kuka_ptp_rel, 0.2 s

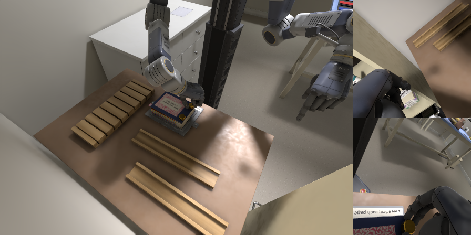R joints -31 44 -20 40 51 -94 -109, 352 144 69, -3 2 -100, -87 48 4, 18, tips 15 31 124, 24 64 125, 6 63 126, -10 40 65, -21 39 58. L joints -30 -29 97 114 58 -88 -42, 230 470 190, 0 0 -100, -99 -11 0, 63, tips 15 7 124, 15 -99 126, 6 -44 74, -10 -40 66, -21 -39 59. Torso joints 752. Base. Camera 742 383 571, -48 -38 -79, -63 77 1

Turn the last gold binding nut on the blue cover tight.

R: PTP_REL {A1 0.59, A2 -1.44, A3 0.54, A4 2.28, A5 -0.24, A6 0.70, A7 2.39}
R: GRIP(2.7)
R: SET_thumb({thumb_x 0.1, thumb_y -1.3, thumb_z 0.6})
R: SET_index({index_x -0.3, index_y 1.0, index_z 0.7})
R: SET_ring({ring_x 0.0, ring_y 0.0, ring_z -1.6})
R: SET_little({little_x 0.4, little_y -0.1, little_z -1.6})
L: PTP_REL {A1 0.12, A2 0.03, A3 -0.06, A4 0.10, A5 -0.01, A6 -0.05, A7 0.00}
L: GRIP(62.9)
